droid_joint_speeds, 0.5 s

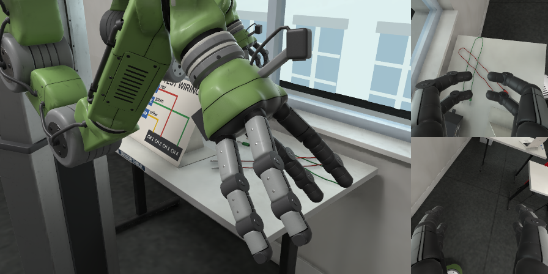R joints 23 -15 58 98 140 118 -144, 538 -390 420, 65 -28 -71, -22 -96 18, 126, tips 18 -74 147, 18 74 147, -18 74 147, -18 -74 147. L joints 74 -31 71 85 95 -148 73, 307 495 328, 54 -3 -84, -31 -93 -16, 23, tips 18 20 131, 18 -19 130, -18 -19 130, -18 20 130. Torso joints 788. Base. Camera 548 -691 609, -31 87 -39, 94 34 0

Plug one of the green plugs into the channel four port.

[0.00, 0.00, 0.00, 0.00, 0.00, 0.00, 0.00, 0.00, 0.000, 0.000, 0.000, 0.000, 0.000, 0.000, 0.000, 0.000, 0.000, 0.000, 0.000, 0.000, 0.06, 0.39, -0.70, 0.01, -0.54, 0.58, -0.67, 0.81, 0.000, 0.000, 0.000, 0.000, 0.000, 0.000, 0.000, 0.000, 0.000, 0.000, 0.000, 0.000, 0.000, 0.000, 0.000, 0.000]
